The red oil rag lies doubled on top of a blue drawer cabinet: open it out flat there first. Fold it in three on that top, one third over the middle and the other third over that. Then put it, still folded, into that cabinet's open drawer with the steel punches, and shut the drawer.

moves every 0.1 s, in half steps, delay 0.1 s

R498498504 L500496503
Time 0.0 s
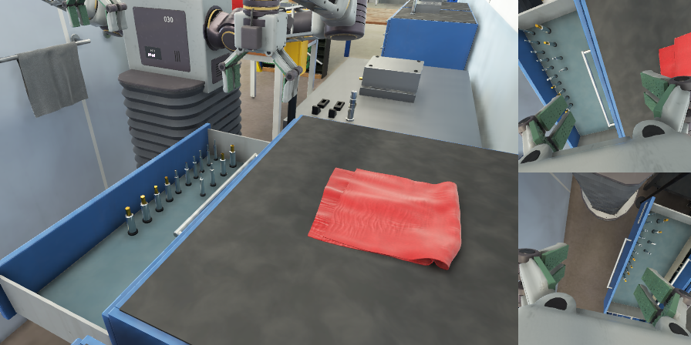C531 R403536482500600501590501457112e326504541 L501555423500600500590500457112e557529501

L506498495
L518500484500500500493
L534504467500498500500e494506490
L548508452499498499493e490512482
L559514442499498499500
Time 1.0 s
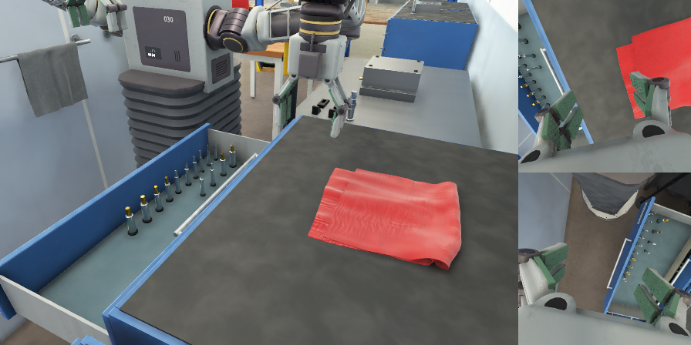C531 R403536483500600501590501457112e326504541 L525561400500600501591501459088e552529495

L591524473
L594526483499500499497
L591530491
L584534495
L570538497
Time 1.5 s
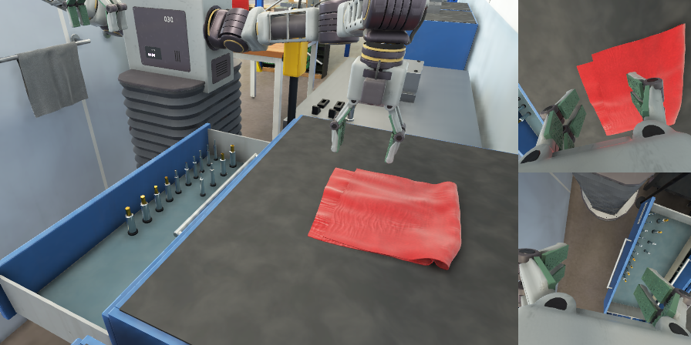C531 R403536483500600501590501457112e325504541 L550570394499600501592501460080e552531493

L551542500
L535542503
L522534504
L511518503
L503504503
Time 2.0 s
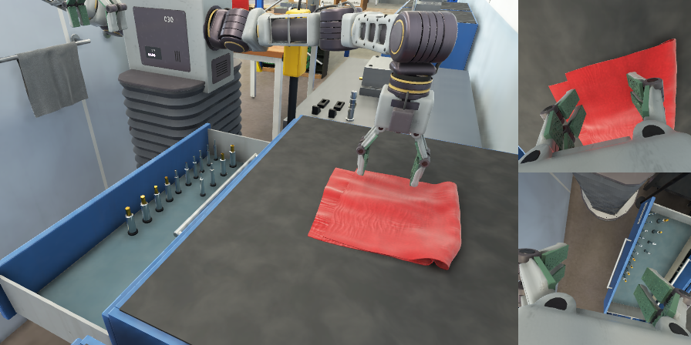C531 R403536483500600501590501457112e325504541 L561581393500600500592500460080e553535494

hold
hold
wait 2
L498494507
L497492508
hold
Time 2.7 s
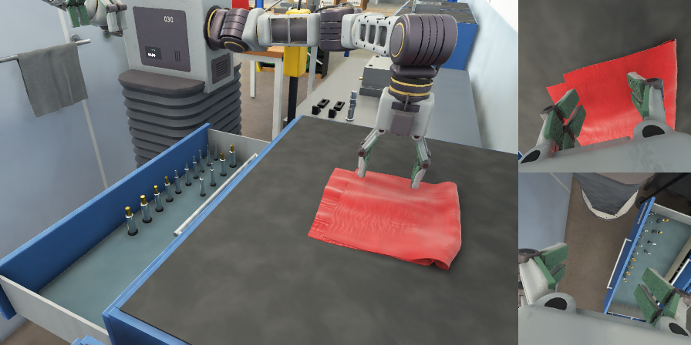C531 R403536483500600501590501457112e325504541 L561581393500600500592500460080e553535494

hold
hold
R500496503
R500492503
R498488504e504492496 Le496494496
R498484504e504488496
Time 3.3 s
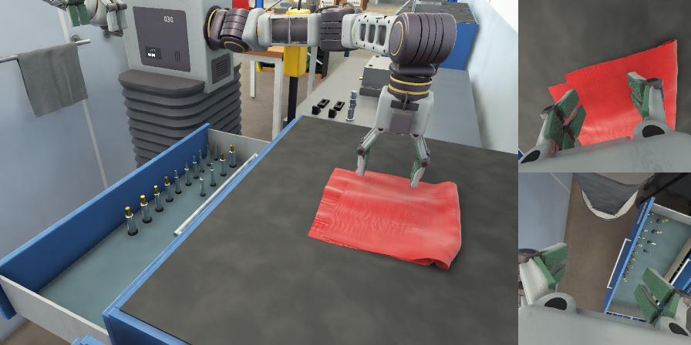C531 R403535482500600501590501457112e326504541 L561581394500600500592500460080e553535494

R498480504e504484496 Le496484496
R498478504e504482496 L498498504e496482496
R500474503e504476496 Le497478497
R500470503e503472495 L498498504e497476497
R498468504e503470495 Le497472497
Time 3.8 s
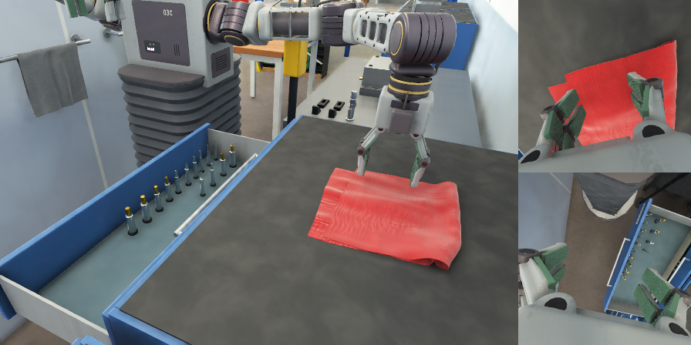C531 R403530483500600501590501457112e326499541 L561581394500600500592500460081e554532495

R498464504e504468496 Le496470496
R497462503e504466496 Le496470496
R500458503e506462495 Le496468496
R500456503e504460496 Le495464494
R498456504e504460496 Le495464494
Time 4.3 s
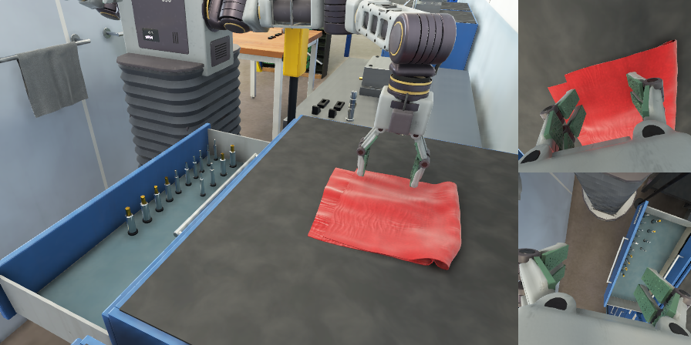C531 R403520482500600501590501457112e326489541 L561581394500600500592500460080e555524495

R498454504e504460496 Le493464493
R498452504e506458495 Le493462493
R498452504e506458495 Le492462491
R498452504e506458495 Le491462490
R500452503e506458495 L500496503e491462490
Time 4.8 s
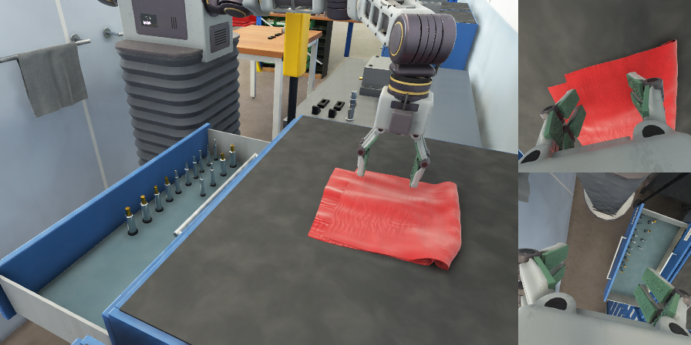C531 R403508483500600501590501457112e326478541 L561581394500600500592500460080e554515495

R500452503e506456495 Le489460488
R498454504e504456496 L498494504e489458488
R498456504e504458496 L500494506e489460488
R498458504e504460496 Le488462487
R498460504e504462496 Le487464485
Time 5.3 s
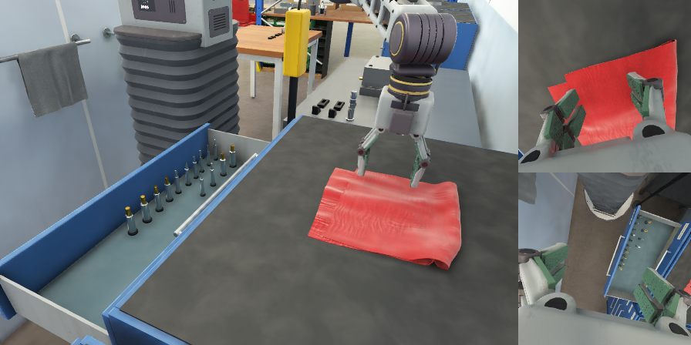C531 R403496482500600501590501457112e326466541 L561581394500600500592500460080e553505494

R498462504e503464495 Le485466484
R498464504e503466495 L498494504499500499500e485468484
R498468504e503470495 Le487472485
R498474504e506476495 L498494504e487478485
R500476503e506480495 Le488484487
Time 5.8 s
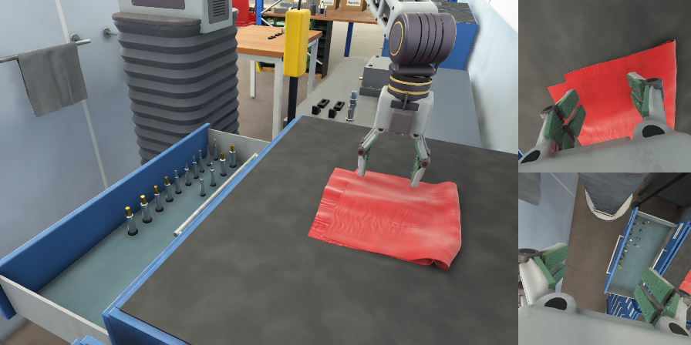C531 R403487483500600501590501457112e325456541 L561581394500600500592500460080e552496492

R500480503e506486495
R498482504e506488495
R498490504 L498494504
R498492504
hold
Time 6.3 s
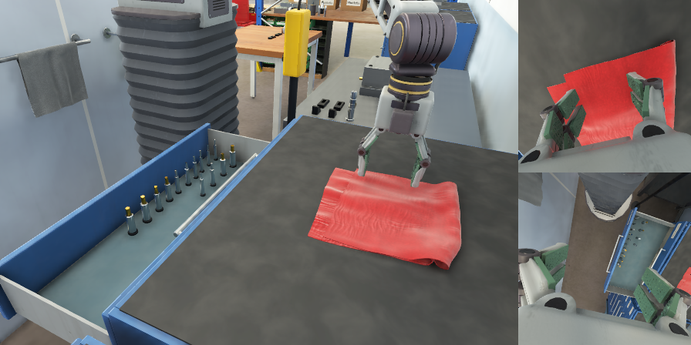C531 R403484482500600501590501457112e325452541 L561581394500600500592500460080e551493491

hold
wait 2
L498500504
L498504504
L498506504
L498504504
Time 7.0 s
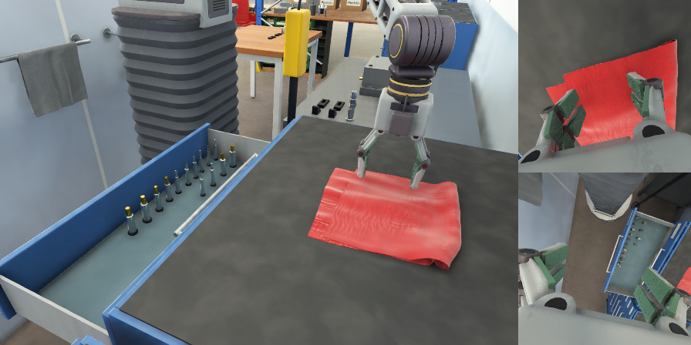C531 R403484482500600501590501457112e325452541 L561582394500600500592500460080e551493490

L498506504
Re506500495 L500506506e492512491
L500506506e491516490
L500506506
L498506504
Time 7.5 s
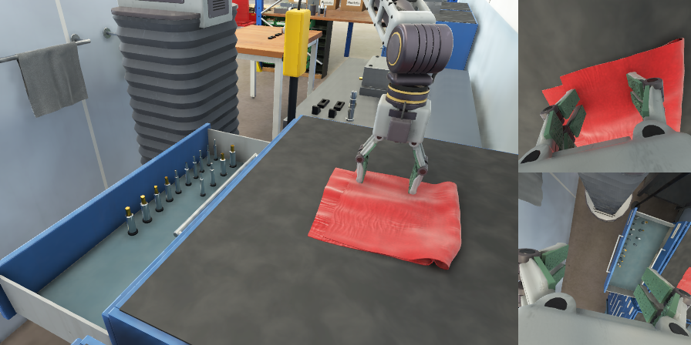C531 R403484482500600501590501457112e325452541 L561585394500600500592500460080e550495490

L498506504
L498506504
L498506504
L498496504
hold
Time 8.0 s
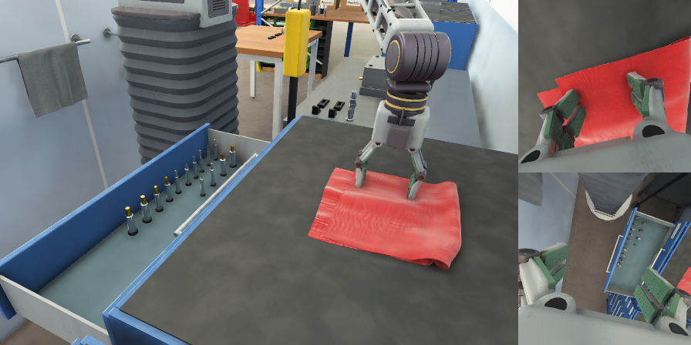C531 R403484483500600501590501457112e325452541 L561588394500600500592500460081e550496489

L500496503
hold
hold
hold
hold
L490496504500494500500
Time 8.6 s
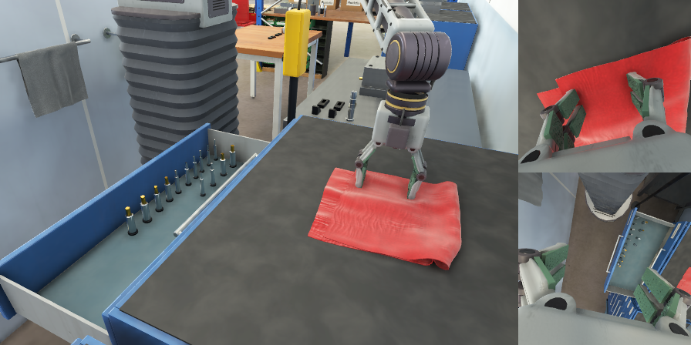C531 R403484482500600501590501457112e325452541 L561588394500600500592500460081e550496489

L477498504500486500500
L461500505499476499500
R498498504 L452500506499468499500
L446500505500464500500
L443500505500462500500
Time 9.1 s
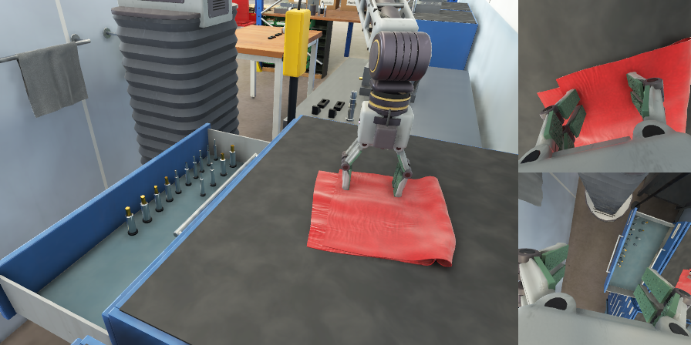C531 R403484483500600501590501457112e325452541 L552588394500600500598500479081e550495490

L443500502500462500500
L446502500497464500500
L448502496499464499500
L449500494500462500500
L451500487500462500500
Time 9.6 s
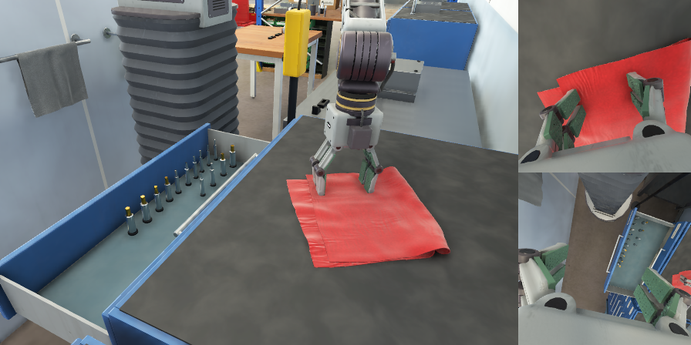C531 R403484483500600501590501457112e325452541 L539588393500600500599500513081e549495489

L454502482500464500500
L455502476500464500500
L458500474499462499500
L459500469499462499500
L462500464499462501500
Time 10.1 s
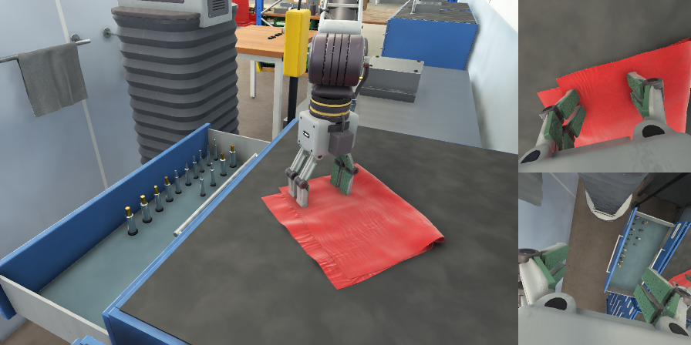C531 R403484483500600501590501457112e326452541 L527588387500600500589500545081e542495482

L463500461499462501500
L463500461499462499500
L459500467499464499500
L455502473499464499500
L458502489499470499500
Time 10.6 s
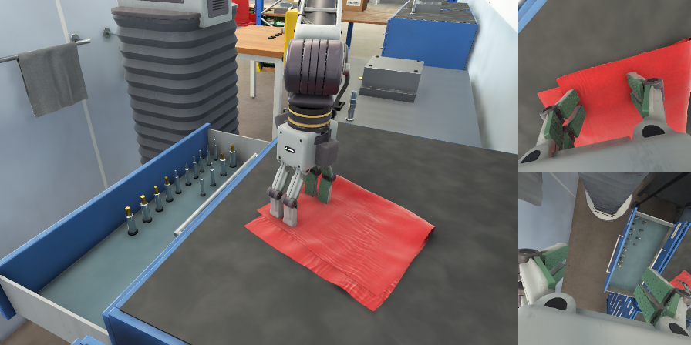C531 R403484482500600501590501457112e326452541 L517588376500600500569500573081e529497473

L463502509497482500500
L476502518499492501500
L491502514500496500500
hold
L498502504
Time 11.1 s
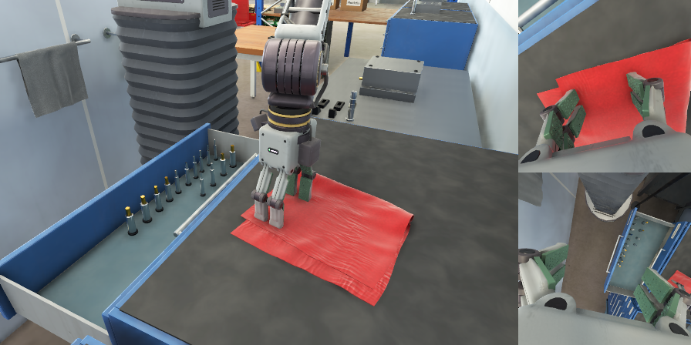C531 R403484483500600501590501457112e326452541 L511588377500600500559500581081e527497472

L498496504
L498488504500500500497
L498476504500500500490
L492466500501500501490
L481462493501500504474
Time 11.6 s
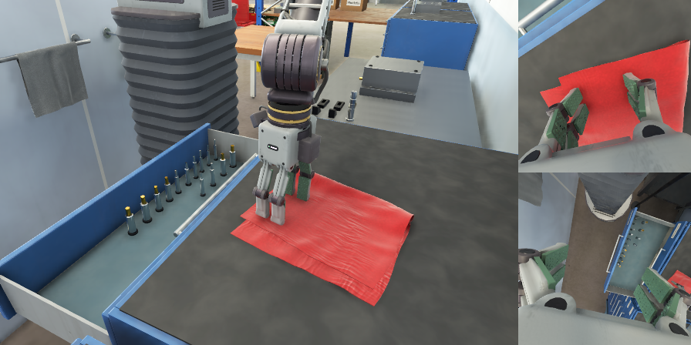C531 R403484482500600501590501457112e326452541 L511585376500600500559500581070e527496472

L472466487503500506500
L471476483504500504469
L475484484504500504500
L475484487503500503500
L483488493501500501500
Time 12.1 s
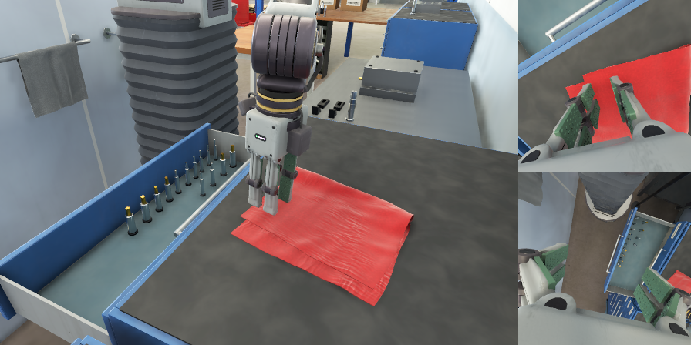C531 R403484482500600501590501457112e325452541 L504579371495600503559500581031e519497468

hold
L500494506
hold
hold
hold
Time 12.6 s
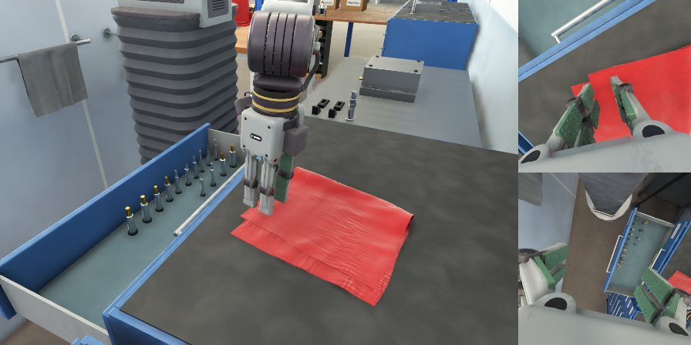C531 R403484483500600501590501457112e326452541 L503579370495600504559500581031e516498467

L495496507
L483498517
L469500528
L460504536501498501500
L458508537e511494506
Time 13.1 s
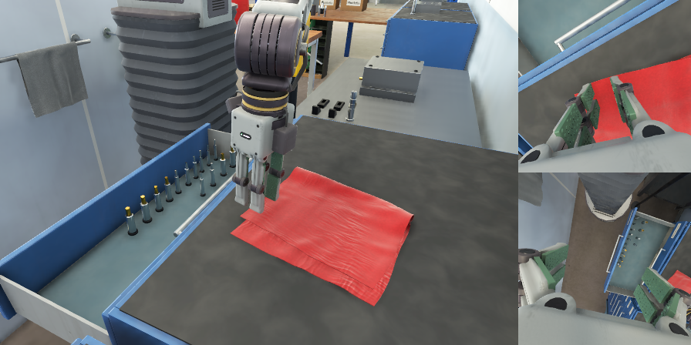C531 R403484482500600501590501457112e325452541 L499580374495600504559500581031e519496468

L467514529e500496500
L478518520
L490512509
L497502505
hold
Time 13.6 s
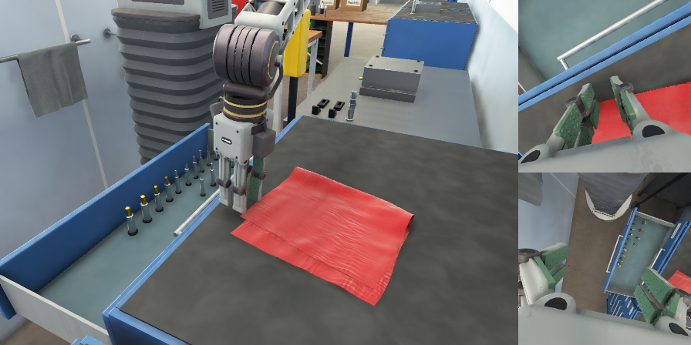C531 R403484482500600501590501457112e326452541 L492584378494600505558500581031e522495470

hold
hold
hold
L498494504497498500500
L500496503
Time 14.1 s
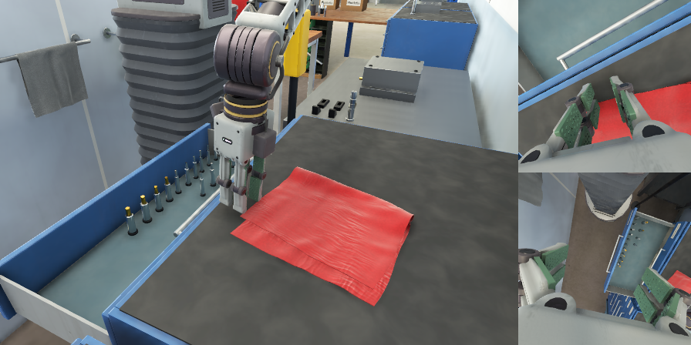C531 R403484483500600501590501457112e326452541 L493584378494600504558500581031e522495470

L501498501
L500502503
L498504504
L498506504
L500506506
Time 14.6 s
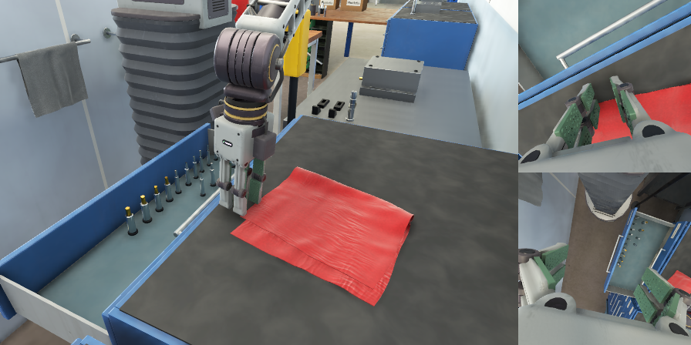C531 R403484482500600501590501457112e326452541 L493585378494600504557501582031e522496470

L500506506
L500506506
L500496506
hold
L500496503
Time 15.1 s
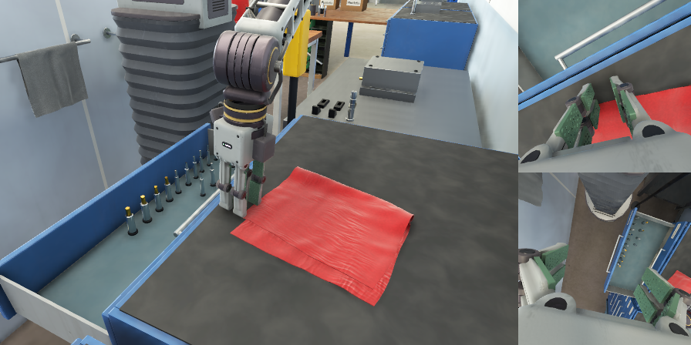C531 R403484483500600501590501457112e326452541 L493586378494600503558501582031e522496470

hold
hold
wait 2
L500498506500500500490
L501500507500500500490
L504498510500500500490
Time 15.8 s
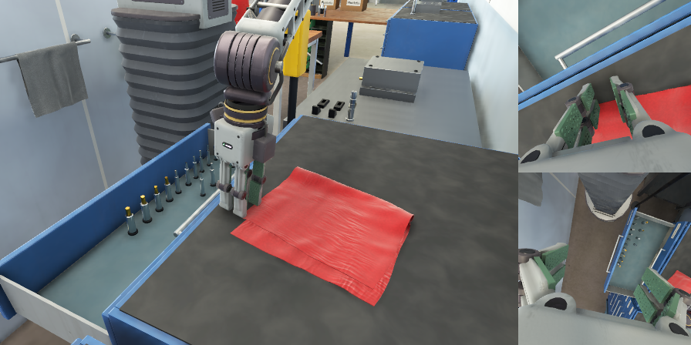C531 R403484483500600501590501457112e326452541 L493586378494600504558501582030e522496470

L505498512500500500493
L505498512500500500490
L504498510500500500495
L504498510500500500495
L505498512
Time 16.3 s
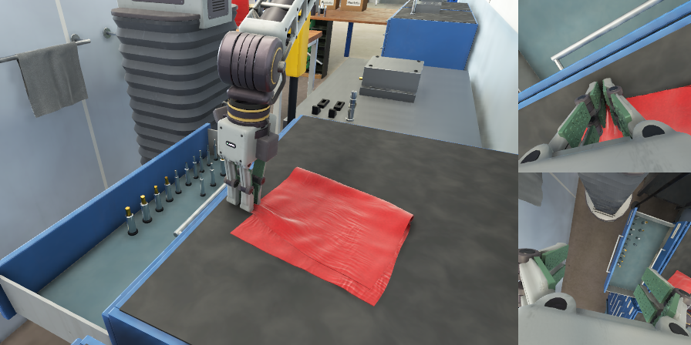C531 R403484482500600501590501457112e326452541 L494586380494600504558500582009e525496471

L505498512
L502498509
hold
hold
L510482499497500497500
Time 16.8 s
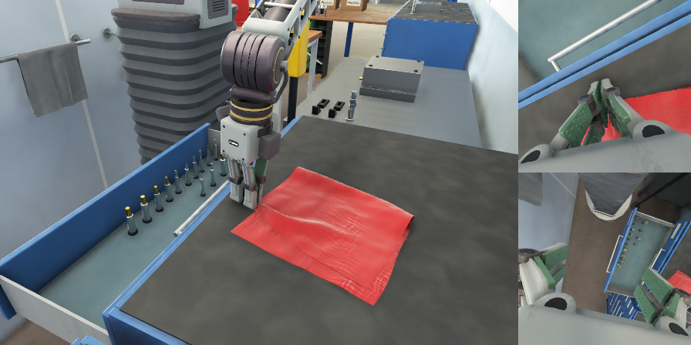C531 R403484483500600501590501457112e326452541 L495586381494600504558500582003e526496472

L524464494496500496500
L539452489496500496500
L552454489497500494500
L567460488
L580468490497500497500e501494501
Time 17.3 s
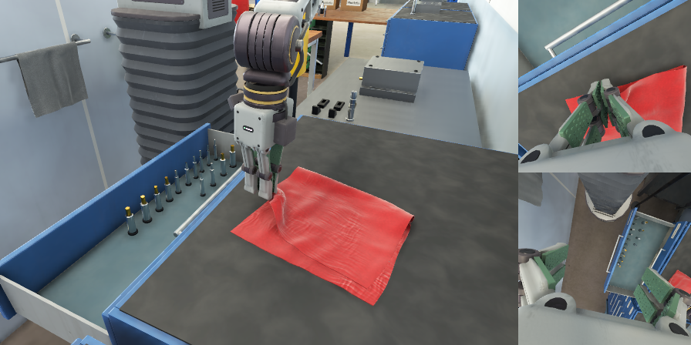C531 R403484482500600501590501457112e326452541 L503579379498600501558500582003e529493473

L587474498
L589474506
L588478518500500497500
L586484530
L581490543
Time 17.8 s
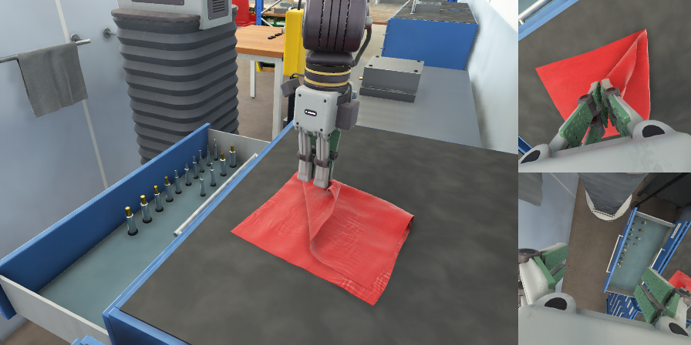C531 R403484482500600501590501457112e326453541 L526573378500600500558500582003e536492477

L576494552
L569494562
L561496571504500499500
L552496579506500497500
L542498586509500498500
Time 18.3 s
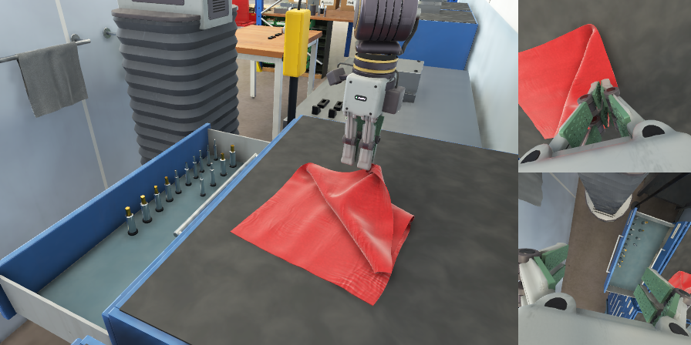C531 R403484483500600501590501457112e326453541 L546572392501600501558499582003e552493491

L530500591512498495500
L519504593516500494500
L505508595519500491500
L493512595523500490500
L482516591525500489500
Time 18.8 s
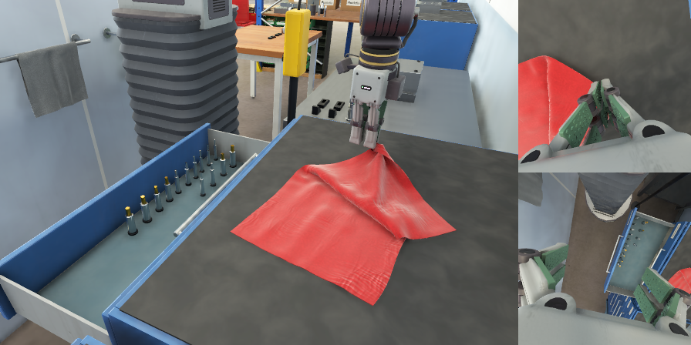C531 R403484483500600501590501457112e326453541 L553573415506599511557488581003e563498508

L472522589528500489500
L463524581528500489500
L456522571525500491500
L453520561522498494500
L455516551520498498505
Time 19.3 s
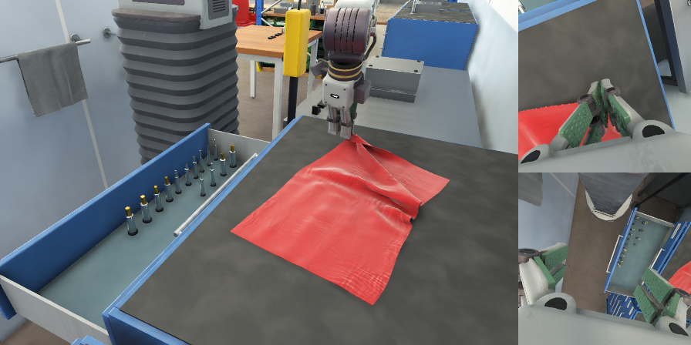C531 R403484482500600501590501457112e326453541 L546579437515593532555465576003e565499512

L464510538514498501500
L476506527511498503519
L489502521511498503500
L503498519511500501500
L511500528513502494500
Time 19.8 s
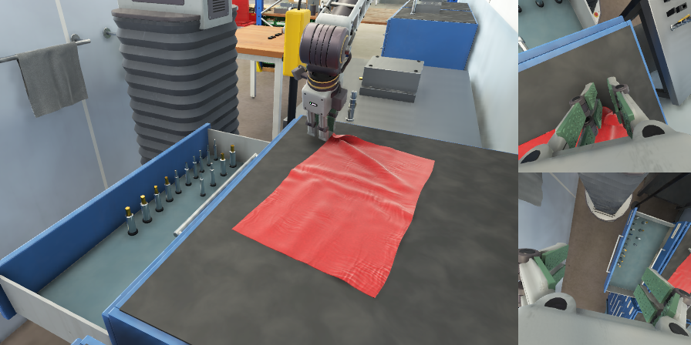C531 R403484482500600501590501457112e326453541 L538583446514588545554455571024e564498510

L518498538515502484500
L516478539515502481500
L512452532515502484500
L506444519512502489500
L501450507507502493500
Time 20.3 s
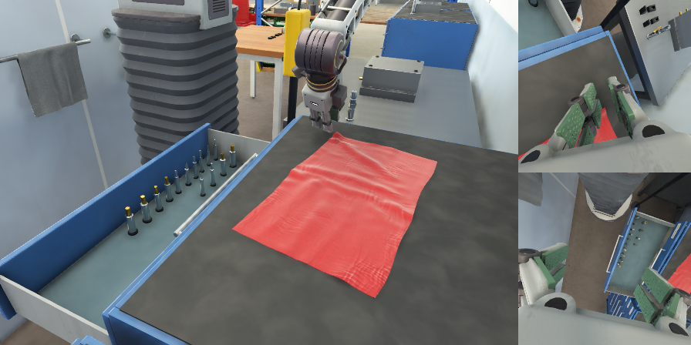C531 R403484482500600501590501457112e326453541 L542579454525579555549440564024e564498510

L499468501
hold
hold
hold
L512498489496498504500
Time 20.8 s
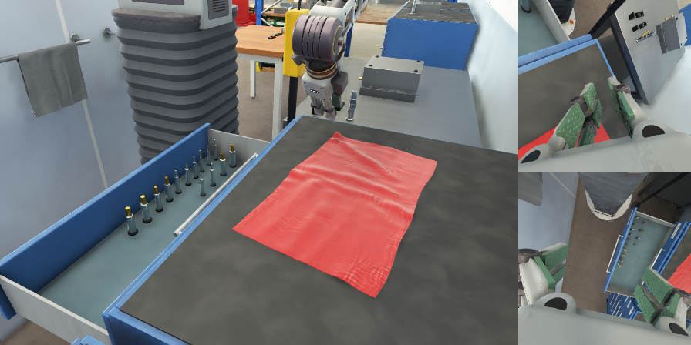C531 R403484482500600501590501457112e326453541 L542572454528577558548437561024e564498510

L526498472490498509503
L542498451484496515500
L555498435476496518504
L565500426470496521500
L571502423470496521500
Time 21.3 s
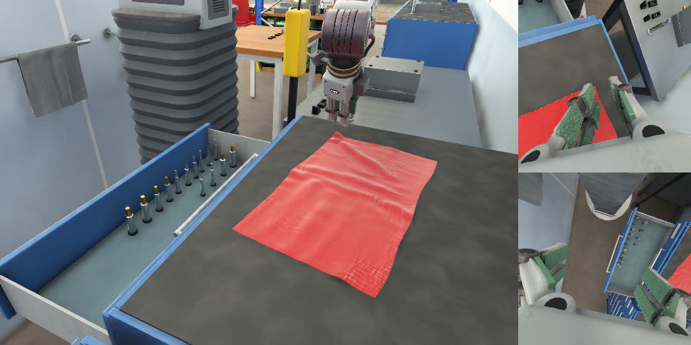C531 R403484483500600501590501457112e326453541 L551573444518585549552449569028e565498511

L575502428470496521500
L574506436470496521500
L575512449472496520500
L577516463472494517500
L578518479475494514500
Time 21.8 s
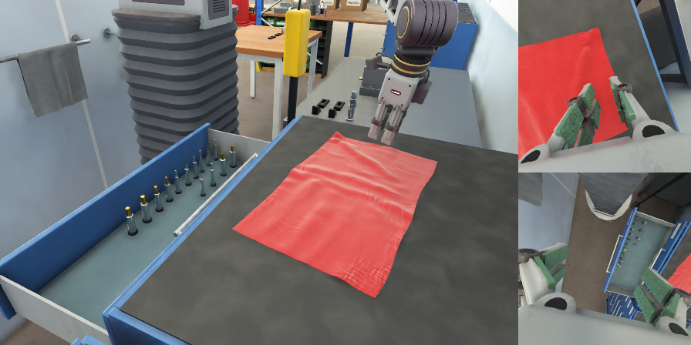C531 R403484482500600501590501457112e326453541 L570575425498596527556479580028e564497509

L574520490478496512500
L557518498483496508500
L541512501487498506500
L520502501491498502500
hold
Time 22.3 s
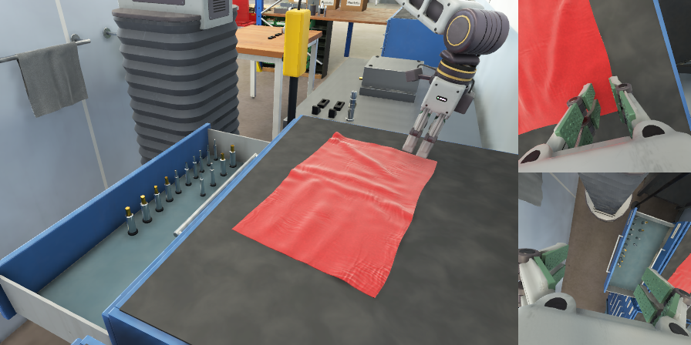C531 R403484483500600501590501457112e326453541 L587581422487599510554498584028e564498509

hold
L498496504
hold
hold
L500498503
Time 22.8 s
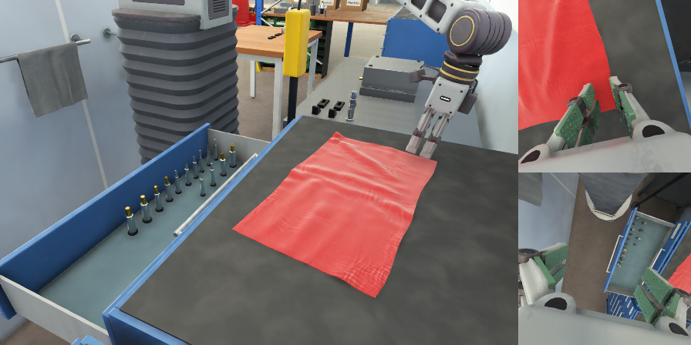C531 R403484482500600501590501457112e326453541 L588581421487599509553500585028e564498510

L500500500
L500502500499502499500
L501502501
L501502501
L501502501499500499500
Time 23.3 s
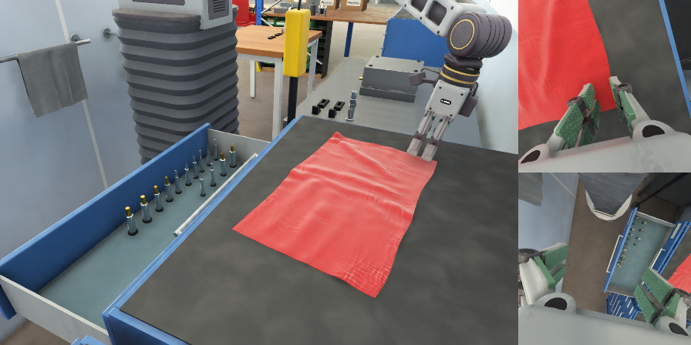C531 R403484482500600501590501457112e326453541 L589583421488599508554500584028e564498509

L500504500
L500506503
L499506501
L498506504
L498506504
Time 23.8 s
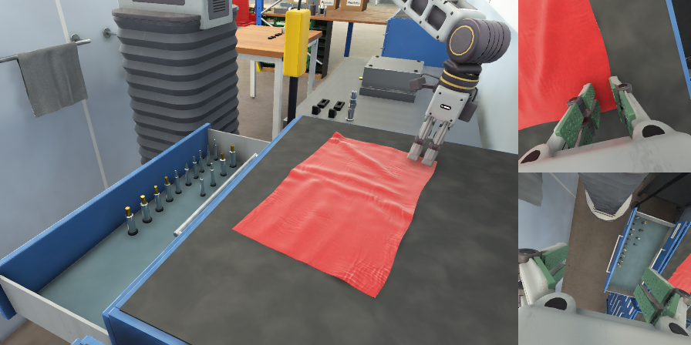C531 R403484482500600501590501457112e326453541 L589585420488599508554500584028e563498507

L498496504
hold
hold
hold
hold
